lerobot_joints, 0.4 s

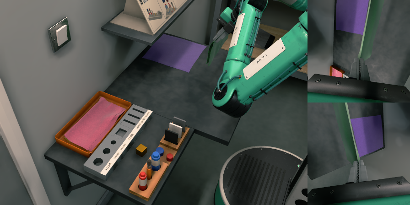R joints 12 32 -39 136 11 -101 -40, 445 -175 245, 50 -1 -87, 87 0 50, 2. L joints 30 17 -64 126 8 -109 -22, 442 19 248, 50 -1 -87, -87 0 -50, 2. Torso joints 845. Base. Camera 151 1116 947, 33 -64 -69, -88 -48 2
{"right_j1.pos": 12.0, "right_j2.pos": 32.0, "right_j3.pos": -39.2, "right_j4.pos": 135.8, "right_j5.pos": 11.3, "right_j6.pos": -101.2, "right_j7.pos": -40.1, "right_grip.pos": 2, "left_j1.pos": 30.1, "left_j2.pos": 17.3, "left_j3.pos": -64.3, "left_j4.pos": 125.7, "left_j5.pos": 8.2, "left_j6.pos": -109.1, "left_j7.pos": -21.8, "left_grip.pos": 2, "t1.pos": 845.3, "forward.pos": 0.0, "left.pos": 0.0, "turn_left.pos": 0.0}

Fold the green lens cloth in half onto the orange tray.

{"right_j1.pos": 12.1, "right_j2.pos": 32.0, "right_j3.pos": -39.2, "right_j4.pos": 135.5, "right_j5.pos": 11.2, "right_j6.pos": -101.3, "right_j7.pos": -40.1, "right_grip.pos": 0, "left_j1.pos": 30.1, "left_j2.pos": 17.3, "left_j3.pos": -64.3, "left_j4.pos": 125.5, "left_j5.pos": 8.2, "left_j6.pos": -109.2, "left_j7.pos": -21.8, "left_grip.pos": 0, "t1.pos": 845.3, "forward.pos": 9.9, "left.pos": 96.4, "turn_left.pos": 0.1}
